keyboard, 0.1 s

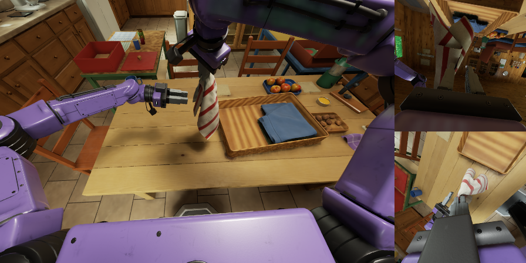R 22 234 375, -3 91 42, 69 32 -65, 3. L -52 372 427, 98 19 6, -6 0 100, 28. Base. Camera 684, 0 82 57, 100 0 0

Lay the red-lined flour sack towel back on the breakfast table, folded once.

R> x3 L> d9 f2 w1
